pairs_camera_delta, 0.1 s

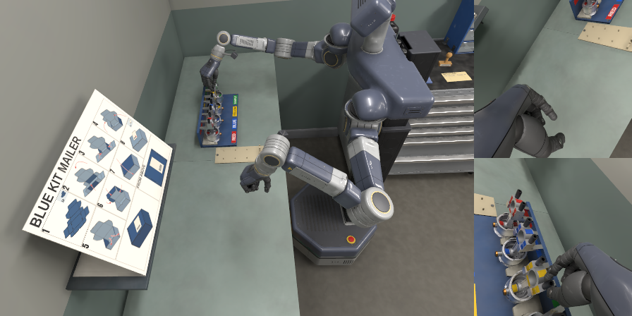R -123 -355 1503, 6 66 75, -72 55 -43, 0, tips 7 38 125, 22 56 126, 6 44 74, -10 41 66, -22 40 59. L 79 100 994, 32 69 65, 84 11 -53, 12, tips 15 -27 124, 15 -65 125, 7 -43 74, -10 -40 66, -22 -39 60. Base. Camera 1074, -9 -63 -77

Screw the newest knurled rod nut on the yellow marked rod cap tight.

R: position x=+0 y=+0 z=+0 thumb thumb_x=+9 thumb_y=+5 thumb_z=-2 index index_x=-3 index_y=-4 index_z=-2 middle middle_x=+0 middle_y=+0 middle_z=-1 ring ring_x=+0 ring_y=+0 ring_z=-1 little little_x=+0 little_y=+0 little_z=+0 | L: position x=+0 y=+0 z=+0 grip=-1 thumb thumb_x=+0 thumb_y=+0 thumb_z=+0 index index_x=-1 index_y=+0 index_z=+0 middle middle_x=+0 middle_y=+0 middle_z=+0 ring ring_x=+0 ring_y=+0 ring_z=+0 little little_x=+0 little_y=+0 little_z=+0 | base forward=+0 left=+0 turn_left=+0.0
